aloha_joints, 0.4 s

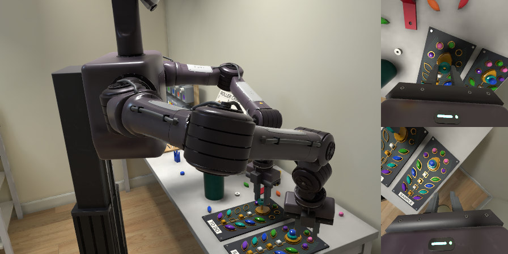R joints 96 56 -114 101 -56 6 67, 498 -223 919, 10 25 -96, 93 -37 0, 28. L joints 83 17 -107 91 -71 -7 20, 441 37 858, 0 0 -100, 60 -80 0, 29. Torso joints 777. Base. Camera 226 -892 1460, -2 94 -33, 100 0 -5
[1.451, 0.304, -1.867, 1.585, -1.237, -0.120, 0.355, 0.27, 1.678, 0.973, -1.991, 1.766, -0.978, 0.103, 1.170, 0.26, 0.777, 0.000, 0.000, 0.000]

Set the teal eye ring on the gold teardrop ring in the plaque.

[1.446, 0.303, -1.869, 1.584, -1.234, -0.124, 0.354, 0.00, 1.678, 0.973, -1.991, 1.766, -0.978, 0.103, 1.170, 0.26, 0.777, 0.000, 0.000, 0.000]
